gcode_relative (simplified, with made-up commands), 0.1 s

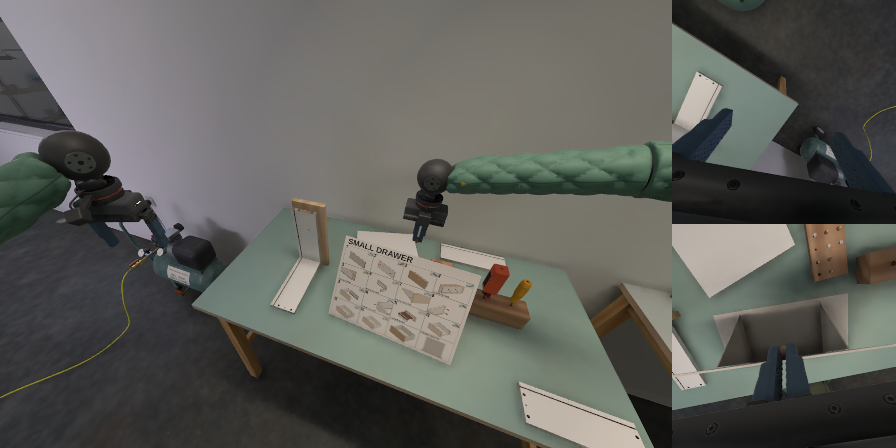R 694 -256 315, 2 -1 -100, -36 -93 0, 6. L 562 467 423, 0 0 -100, 0 100 0, 110. Base. Camera 148 1 802, 78 0 -62, 0 -100 0

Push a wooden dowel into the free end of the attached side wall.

T1 G91 G1 X-3.8 Y23.1 Z5.8 A0.0 B0.0 C0.0 S0.0
T2 G91 G1 X0.2 Y0.4 Z-0.3 A0.0 B0.0 C0.0 S110.0
